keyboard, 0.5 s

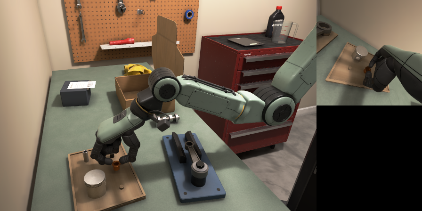R -113 449 493, -5 100 -1, -99 -5 -14, 7, tips 22 36 128, 24 72 130, 8 53 80, -13 48 72. Base. Camera 490, 1 47 88, 100 -1 0

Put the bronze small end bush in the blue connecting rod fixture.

> d81 r49 w24 k3 j12 x7 index 1 0 0 middle 0 1 -1 ring -1 2 -1
